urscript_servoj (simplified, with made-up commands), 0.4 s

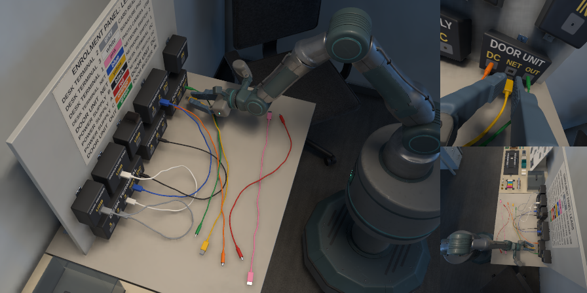R joints -16 39 114 13 -42 167, 738 168 61, 93 12 -35, 17 -98 11, 15. Torso joints 23. Base. Camera 117 1003 1254, 30 -48 -82, -86 -52 -1
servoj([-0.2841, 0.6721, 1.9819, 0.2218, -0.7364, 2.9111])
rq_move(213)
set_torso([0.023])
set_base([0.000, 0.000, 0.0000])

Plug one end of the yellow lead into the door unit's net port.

servoj([-0.2839, 0.6766, 1.9704, 0.2252, -0.7300, 2.9094])
rq_move(255)
set_base([0.000, 0.000, -0.0001])
